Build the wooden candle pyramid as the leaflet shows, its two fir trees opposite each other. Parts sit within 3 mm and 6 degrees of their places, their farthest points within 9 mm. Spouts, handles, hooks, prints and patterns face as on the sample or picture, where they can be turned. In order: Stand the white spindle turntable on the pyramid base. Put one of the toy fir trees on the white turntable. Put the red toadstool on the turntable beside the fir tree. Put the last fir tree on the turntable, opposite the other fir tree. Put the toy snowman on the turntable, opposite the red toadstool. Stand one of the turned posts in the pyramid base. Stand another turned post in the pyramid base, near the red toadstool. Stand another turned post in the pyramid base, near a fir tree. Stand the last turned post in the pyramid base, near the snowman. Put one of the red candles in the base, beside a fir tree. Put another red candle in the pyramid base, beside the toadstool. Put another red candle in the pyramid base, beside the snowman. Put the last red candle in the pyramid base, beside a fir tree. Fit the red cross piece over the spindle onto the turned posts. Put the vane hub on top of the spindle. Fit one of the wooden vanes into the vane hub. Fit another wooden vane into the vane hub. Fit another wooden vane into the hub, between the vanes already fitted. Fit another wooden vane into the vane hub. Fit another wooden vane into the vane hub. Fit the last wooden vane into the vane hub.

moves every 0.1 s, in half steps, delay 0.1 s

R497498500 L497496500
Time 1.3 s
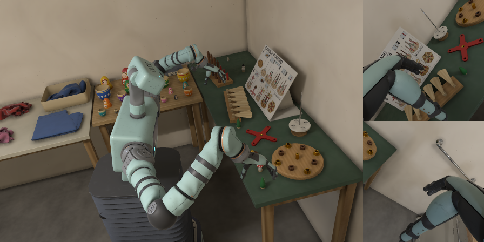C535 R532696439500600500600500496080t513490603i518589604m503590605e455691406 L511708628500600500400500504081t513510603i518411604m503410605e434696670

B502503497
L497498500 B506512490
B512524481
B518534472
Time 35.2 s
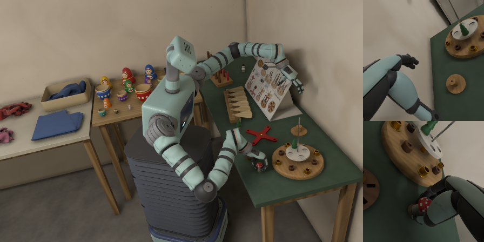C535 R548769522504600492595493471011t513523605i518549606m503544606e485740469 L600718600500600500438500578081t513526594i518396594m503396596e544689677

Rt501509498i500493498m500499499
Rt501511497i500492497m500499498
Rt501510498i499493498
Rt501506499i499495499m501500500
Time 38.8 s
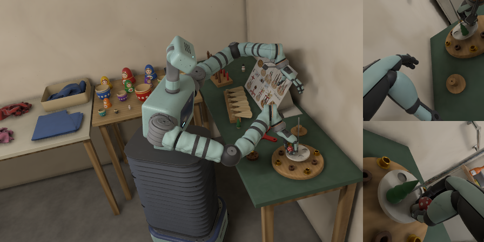C535 R584755527501599489564491424008t513525604i517548605m504544604e513725500 L600718600500600500438500578081t513526594i518396594m503396596e544689677

Rt500499500i500501500m500501500
Rt500499500i500501500
Rt500498500i500502500m500503500
Rt500498500i500503500m500503500
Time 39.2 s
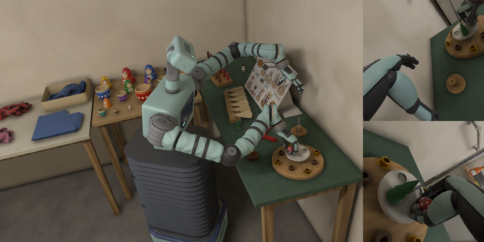C535 R584755527501599489564491424010t513524604i518549605m503545604e513725500 L600718600500600500438500578081t513526594i518396594m503396596e544689677

Rt500495500i500506500m500507500
Rt500488500i500512500m500514500
Rt500484500i500513500m500514501
Rt501485500m500513501
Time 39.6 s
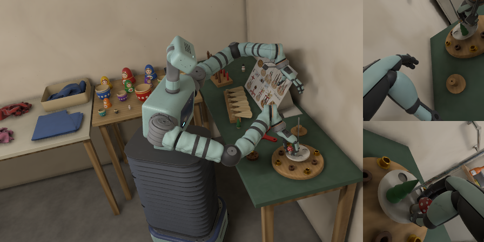C535 R584755527501599489564491424031t512515604i518560605m503558605e513725500 L600718600500600500438500578081t513526594i518396594m503396596e544689677

Rt501488500
Rt500498500
R496494498t500505500
R496482498t500509500
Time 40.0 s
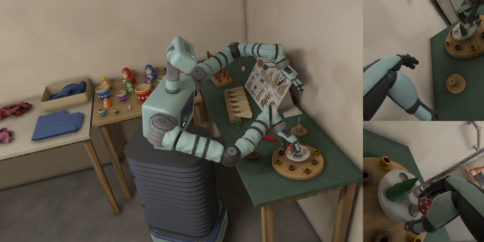C535 R584755527501599489564491424045t513507604i518565605m503565605e513725500 L600718600500600500438500578081t513526594i518396594m503396596e544689677

R496466498t500503500i500504500m500504500
R496450501
R493442501e510470500
R483450501500496500500
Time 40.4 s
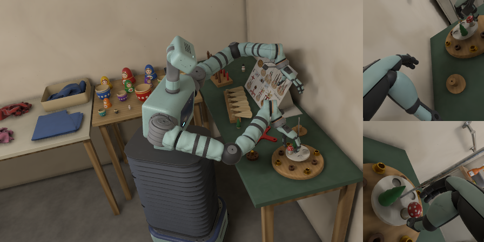C535 R584746528501599489564491424045t513510604i518568605m503568605e515720500 L600718600500600500438500578081t513526594i518396594m503396596e544689677

R467464504500488500500e497486474
R446474511500474500500e488482451
R430478519501460502500e479474434
R421482530501452502500e478468435
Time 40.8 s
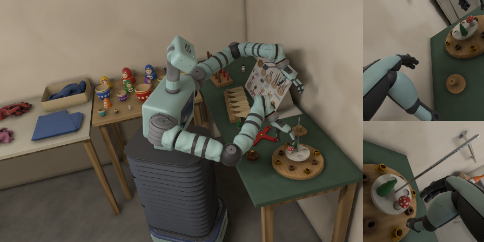C535 R574740530504599490577491437046t513510604i518569605m503569605e512716490 L601718600500600500438500578081t513526594i518396594m503396596e544689677

R417486541503448503500e480484451
R420492554503448503500
R426496567503446503500
R433498576503446503500
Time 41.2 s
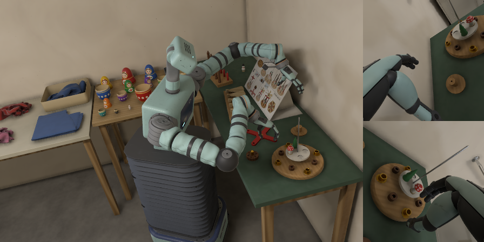C535 R559738540507599492594491467046t513510604i518569605m503569605e509714483 L600718600500600500438500578081t513526594i518396594m503396596e544689677

R438500582503448503500e502536524
R446504589501448502500e506544539
R455508592501448502500
R463510596503448503500
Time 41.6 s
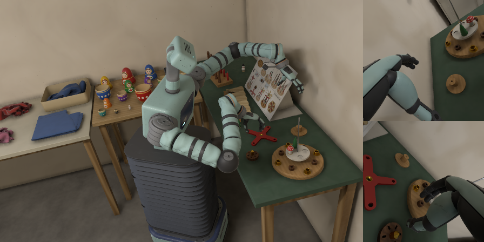C535 R546740561508600496599493511046t513510604i518569605m503569605e510723490 L600718600500600500438500578081t513526594i518396594m503396596e544689677

R468510596503448503500
R472512598503448500500
R475514599503448500500
R478518599503452503500e509510552
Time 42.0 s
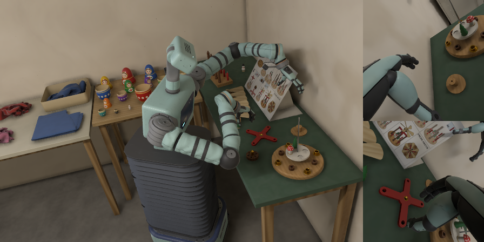C535 R540743583507600499587494548046t513510604i518569605m503569605e512730503 L600718600500600500438500578081t513526594i518396594m503396596e544689677

R480522598501456502500e509500552
R483524592503468500500
R485524585503484500500
R488520564502494499500
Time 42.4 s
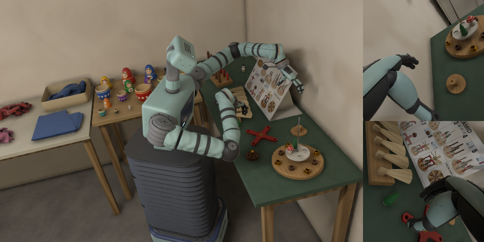C535 R537748603506600501574495567046t513510604i518569605m503569605e514730516 L600718600500600500438500578081t513526594i518396594m503396596e544689677

R490514542502498499500
R494506521
hold
hold
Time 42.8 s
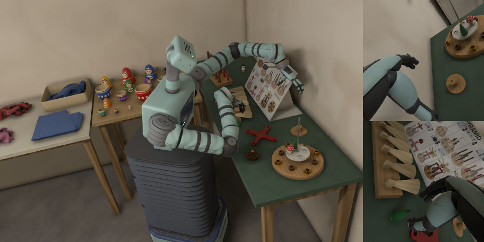C535 R536751609506600502573494568046t513510604i518569605m503569605e513731521 L600718600500600500438500578081t513526594i518396594m503396596e544689677

hold
R497514500t500503500i500498500m500498500
R498534501t500509500i500492500m500492500
R498550501t500502500i500497500m500497500
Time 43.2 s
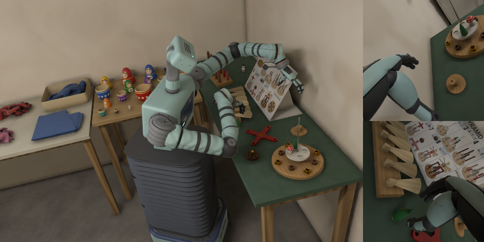C535 R536755609506600502573494568041t513513604i518566605m503566605e512733521 L600718600500600500438500578081t513526594i518396594m503396596e544689677

R499560498t500506500i500497500m500499500
R497552497t500501500i500497500m500498500
R496538498t500504500i500495500m500495500
R497520500t500504500i500494500
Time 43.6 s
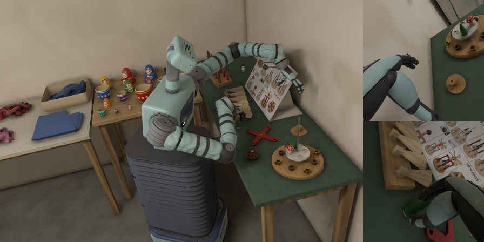C535 R536766609506600502573494568032t513516604i518561606m503562605e509739520 L600718600500600500438500578081t513526594i518396594m503396596e544689677

Rm500496500
Rt500501500m500499500
Rt500505499i500496499m500498499
Rt499503500i500495500m500495500
Rt499504500i500495500
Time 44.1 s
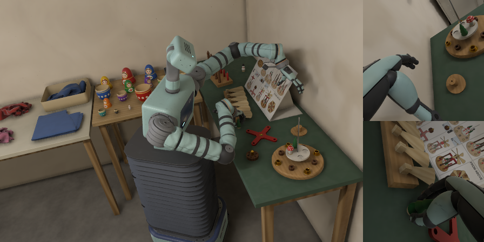C535 R536767609506600502573494568023t513521604i518556605m503558605e509739520 L600718600500600500438500578081t513526594i518396594m503396596e544689677

Ri500496500m500496500
Rt500503500i500495500m500495500
Rt500499500i500499500m500495500
Rm500495500
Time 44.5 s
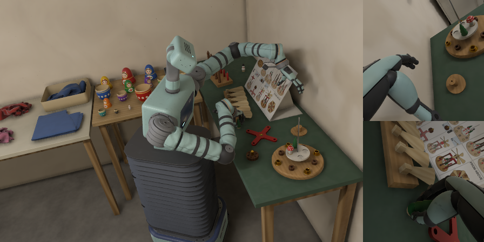C535 R536767609506600502573494568016t512523604i518552606m503552605e509739520 L600718600500600500438500578081t513526594i518396594m503396596e544689677

Rm500495500
Rm500495500
Rm500495500
Rm500494500
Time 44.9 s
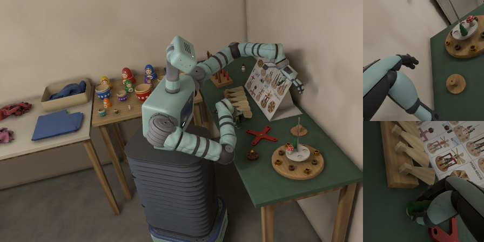C535 R536767609506600502573494568015t512521604i518552605m503547606e509739520 L600718600500600500438500578081t513526594i518396594m503396596e544689677

Rt501505499i500497499m500499499
Rt501508499i500495499
Rt500506499i500496499m500500498
Rt500506499m500499499
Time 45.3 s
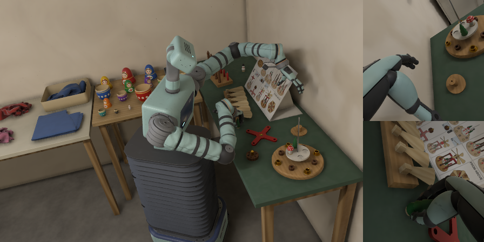C535 R536767609506600502573494568012t513523604i518551605m503545605e509739520 L600718600500600500438500578081t513526594i518396594m503396596e544689677

Rt500504499
Rt501505499i499496499
Rt501506498i499495498
hold
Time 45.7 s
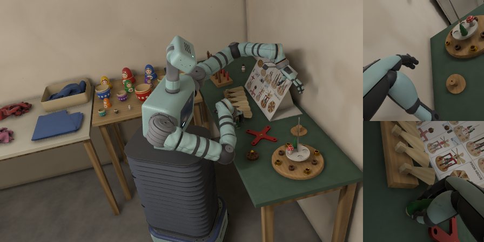C535 R536767609506600502573494568012t512523604i518551605m503545605e509739520 L600718600500600500438500578081t513526594i518396594m503396596e544689677

R497494497t501507498i500494498m500498499
R498484494t501507499
R500474490
R504466468
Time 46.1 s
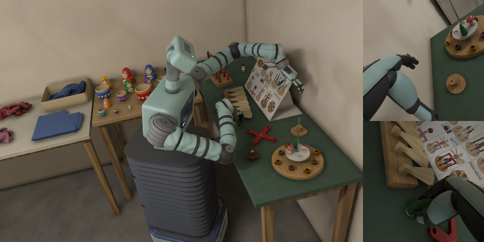C535 R536765608506600502573494568011t513524604i518551605m503545604e509738519 L600718600500600500438500578081t513526594i518396594m503396596e544689677

R510460443
R513456422t501508498i500493498
R517456408t501509498
R520458402t501510498i499492498
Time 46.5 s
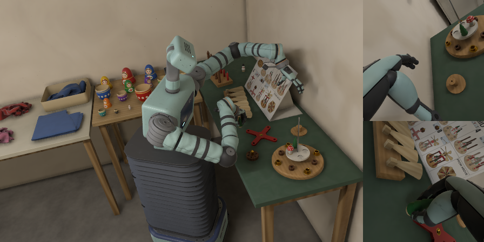C535 R539757595506600502573494568011t513524604i518551605m503545604e510735505 L600718600500600500438500578081t513526594i518396594m503396596e544689677

R522460401t501510497
R525464401i499491497
R529466400
R531468399498502501500
